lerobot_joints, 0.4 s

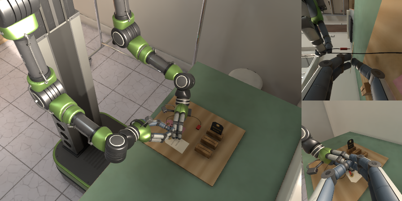R joints 4 -4 97 75 -96 14, 515 -40 960, 61 72 -34, 76 -64 0, 0, tips 0 -2 146, 12 3 147, -12 3 147. L joints -6 -2 86 40 -62 -76, 536 -8 894, 40 -91 -12, 5 15 -99, 0, tips 0 6 145, 12 -7 146, -12 -7 146. Torso joints 696. Base. Camera 786 -572 1865, -35 52 -78, 82 58 1
{"right_j1.pos": 4.2, "right_j2.pos": -4.3, "right_j3.pos": 96.6, "right_j4.pos": 75.1, "right_j5.pos": -96.2, "right_j6.pos": 13.8, "right_grip.pos": 0, "right_thumb_x.pos": 0.0, "right_thumb_y.pos": -2.5, "right_thumb_z.pos": 145.6, "right_index_x.pos": 11.5, "right_index_y.pos": 2.7, "right_index_z.pos": 146.7, "right_middle_x.pos": -11.5, "right_middle_y.pos": 3.2, "right_middle_z.pos": 147.2, "left_j1.pos": -5.7, "left_j2.pos": -1.6, "left_j3.pos": 86.0, "left_j4.pos": 39.5, "left_j5.pos": -62.5, "left_j6.pos": -75.8, "left_grip.pos": 0, "left_thumb_x.pos": 0.0, "left_thumb_y.pos": 5.8, "left_thumb_z.pos": 145.0, "left_index_x.pos": 11.5, "left_index_y.pos": -7.1, "left_index_z.pos": 145.8, "left_middle_x.pos": -11.5, "left_middle_y.pos": -7.3, "left_middle_z.pos": 145.8, "t1.pos": 695.9, "forward.pos": 0.0, "left.pos": 0.0, "turn_left.pos": 0.0}

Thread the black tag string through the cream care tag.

{"right_j1.pos": 4.2, "right_j2.pos": -4.3, "right_j3.pos": 96.6, "right_j4.pos": 75.1, "right_j5.pos": -96.2, "right_j6.pos": 13.8, "right_grip.pos": 0, "right_thumb_x.pos": 0.0, "right_thumb_y.pos": 11.3, "right_thumb_z.pos": 138.7, "right_index_x.pos": 11.5, "right_index_y.pos": -7.9, "right_index_z.pos": 141.5, "right_middle_x.pos": -11.5, "right_middle_y.pos": -8.6, "right_middle_z.pos": 141.8, "left_j1.pos": -5.6, "left_j2.pos": -2.0, "left_j3.pos": 87.6, "left_j4.pos": 39.4, "left_j5.pos": -63.8, "left_j6.pos": -74.8, "left_grip.pos": 0, "left_thumb_x.pos": 0.0, "left_thumb_y.pos": -4.2, "left_thumb_z.pos": 140.0, "left_index_x.pos": 11.5, "left_index_y.pos": 2.5, "left_index_z.pos": 141.1, "left_middle_x.pos": -11.5, "left_middle_y.pos": 2.7, "left_middle_z.pos": 141.8, "t1.pos": 695.9, "forward.pos": -0.1, "left.pos": -0.2, "turn_left.pos": 0.0}
